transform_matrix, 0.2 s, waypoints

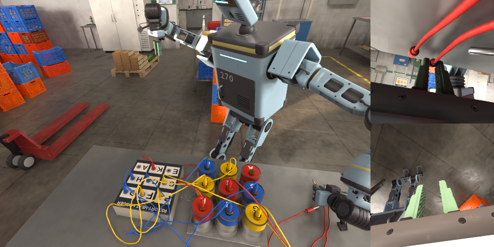R 329 -386 438, 0 0 -100, 0 -100 0, 26. L 123 539 24, -60 -58 -55, 70 -72 0, 12. Base. Camera 820 614 710, -44 -68 -58, -82 57 -4
right matrix: 1.000 -0.002 0.000 0.329 -0.002 -1.000 0.002 -0.386 0.000 -0.002 -1.000 0.438; gripper: 0.026
left matrix: 0.397 0.698 -0.596 0.123 0.386 -0.716 -0.582 0.539 -0.833 0.001 -0.554 0.024; gripper: 0.012
base: 0.000 0.000 0.000

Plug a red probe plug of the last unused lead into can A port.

right matrix: 1.000 0.001 0.003 0.329 0.001 -1.000 0.007 -0.387 0.003 -0.007 -1.000 0.438
left matrix: 0.800 0.335 -0.498 0.181 0.280 -0.942 -0.184 0.499 -0.531 0.008 -0.848 0.133; gripper: 0.000
base: 0.000 0.000 -0.001
